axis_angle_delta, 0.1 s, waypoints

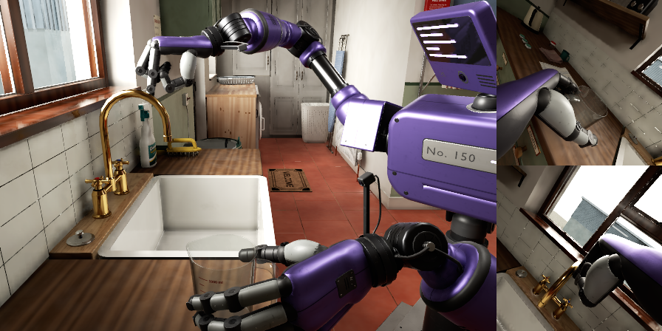R 757 -730 1250, 45 -20 -87, 80 -34 49, 0, tips 37 77 140, 30 84 218, 10 76 130, -17 70 116, -39 68 104. L 962 -162 988, 33 -90 -29, -94 -34 0, 148, tips 27 5 218, 37 -169 220, 7 -169 219, -22 -170 213, -48 -171 185. Camera 1335 261 1383, -67 -67 -31, -71 71 0

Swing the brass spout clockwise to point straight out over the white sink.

right position: 0.3 0.5 0.0; rotation: 0.47 -0.33 0.82 0.7; thumb: 0.0 0.0 0.0; index: 0.0 -0.1 0.0; middle: 0.0 0.0 0.0; ring: 0.0 0.0 0.2; little: 0.0 0.0 0.0
left position: 0.0 0.0 0.0; rotation: 0.50 0.86 0.11 0.3; gripper: 14.8; thumb: 0.0 0.0 0.0; index: 0.0 0.0 0.0; middle: 0.0 0.0 0.0; ring: 0.0 0.0 0.0; little: 0.0 0.0 0.0
